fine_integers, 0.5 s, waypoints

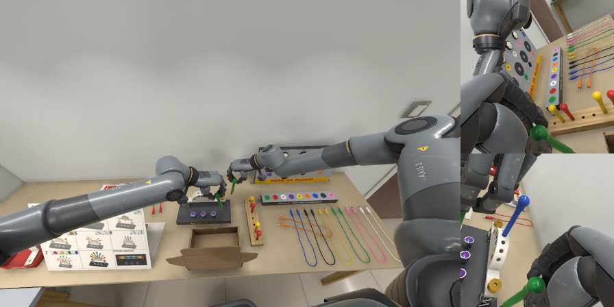R 562 -111 223, 0 17 -99, 57 81 14, 11, tips 16 33 122, 25 62 124, 6 59 123, -13 42 57. L 471 -20 266, -3 -15 -99, -30 94 -13, 12, tips 17 -31 123, 25 -60 125, 6 -58 123, -14 -43 56. Base. Camera 133 -14 782, 73 -13 -67, -17 -99 0
56182,-11130,22310,-9136,-29403,-2484,1087,1645,3319,12209,2490,6216,12406,560,5897,12273,-1347,4204,5715,47106,-2016,26555,4671,-30449,2164,1173,1683,-3112,12266,2470,-6037,12482,560,-5833,12342,-1360,-4323,5600,0,0,0

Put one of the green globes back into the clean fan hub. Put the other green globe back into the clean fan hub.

56510,-4454,26560,-11359,-27990,-4424,0,1946,5620,11209,2389,4662,11816,560,4936,11816,-1347,4304,5615,54355,7514,28077,6974,-29195,3828,0,2058,-5521,11363,2372,-4406,11882,560,-4834,11842,-1339,-4267,5624,0,0,-3
